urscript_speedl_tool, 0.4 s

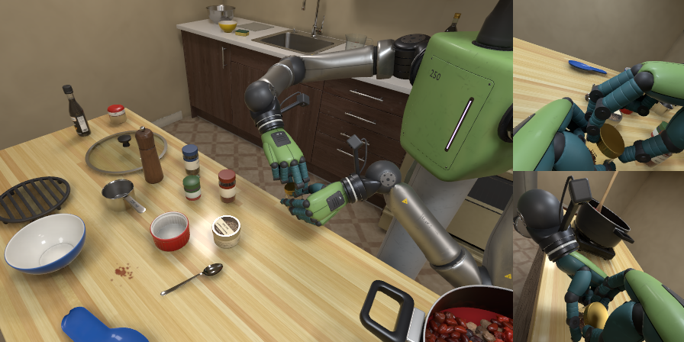R 98 448 522, 17 97 -18, 35 -22 -91, 31, tips 17 24 124, 24 69 125, 6 71 125, -10 43 56, -22 42 51. L 83 487 513, -72 51 48, 55 -1 83, 18, tips 16 -15 123, 17 -51 125, 6 -45 61, -10 -43 56, -22 -42 51. Camera 581, 1 61 79, 100 -2 0

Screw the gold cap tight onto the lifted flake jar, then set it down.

speedl(in_tool([0.000, -0.001, 0.002, 0.01, -0.01, 0.12]), a=5) # right
rq_move(212) # right
set_thumb([0.000, 0.000, 0.000]) # right
set_index([0.000, 0.000, 0.000]) # right
set_middle([0.000, 0.000, 0.000]) # right
set_ring([0.000, 0.000, 0.000]) # right
set_little([0.000, 0.000, 0.000]) # right
speedl(in_tool([0.000, 0.000, 0.000, 0.00, 0.00, 0.00]), a=5) # left
rq_move(247) # left
set_thumb([0.000, 0.000, 0.000]) # left
set_index([0.000, 0.000, 0.000]) # left
set_middle([0.000, 0.000, 0.000]) # left
set_ring([0.000, 0.000, 0.000]) # left
set_little([0.000, 0.000, 0.000]) # left
